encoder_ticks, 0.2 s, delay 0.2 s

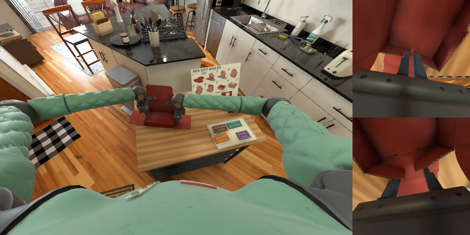R joints 58 34 -88 107 57 -83 -5, 644 -44 41, 5 -1 -100, 98 -17 5, 55. L joints 65 47 -92 107 68 -73 -29, 686 194 63, 1 -5 -100, -100 2 -1, 11. Torso joints 828. Base. Head -3 54. Camera 132 -2 777, 58 -3 -82, -5 -100 0
2712,2431,1044,3271,2696,1106,1996,55,2789,2587,1000,3266,2820,1220,1721,11,828,0,0,2048,2018,2667

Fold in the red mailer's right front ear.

2717,2389,1043,3241,2692,1100,1995,65,2780,2582,995,3252,2820,1228,1714,13,828,0,0,2049,2020,2665
